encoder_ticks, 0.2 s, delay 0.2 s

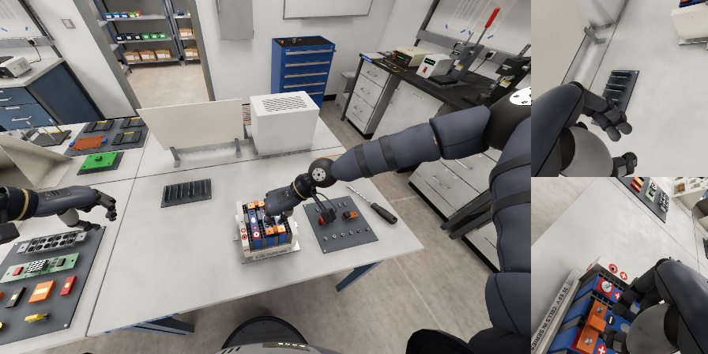R joints 106 33 -134 112 -50 20 122, 416 -51 153, 4 4 -100, -12 99 4, 7, tips 15 32 124, 16 63 125, 7 44 64, -10 41 58, -22 41 52. L joints 112 104 -113 121 97 -56 -21, 392 400 243, -1 0 -100, -82 57 0, 19, tips 15 -30 124, 24 -64 125, 7 -64 125, -10 -40 66, -22 -39 60. Torso joints 865. Base. Camera 129 -4 675, 67 -4 -74, -5 -100 0
3255,2424,525,3324,1483,2274,3437,7,15,32,124,16,63,125,7,44,64,-10,41,58,-22,41,52,3319,3231,761,3425,3151,1410,1813,19,15,-30,124,24,-64,125,7,-64,125,-10,-40,66,-22,-39,60,865,0,0,2048

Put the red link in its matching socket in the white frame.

3293,2434,535,3340,1499,2300,3450,7,15,31,124,15,63,125,6,43,71,-10,41,63,-21,39,56,3319,3230,760,3424,3151,1411,1814,19,15,-30,124,24,-64,125,7,-63,125,-10,-40,66,-21,-39,60,865,0,0,2048
